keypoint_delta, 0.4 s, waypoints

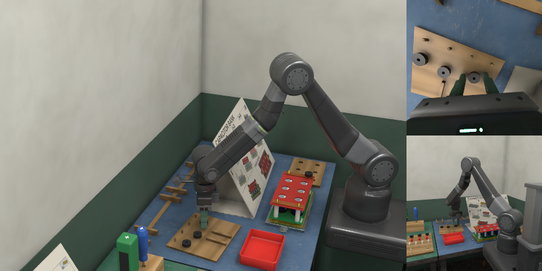R 17 961 1365, 0 100 0, 0 0 100, 40. Base. Camera 1766, 1 43 90, 100 -2 0

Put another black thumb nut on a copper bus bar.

R500503499501499541501499461 B500500500
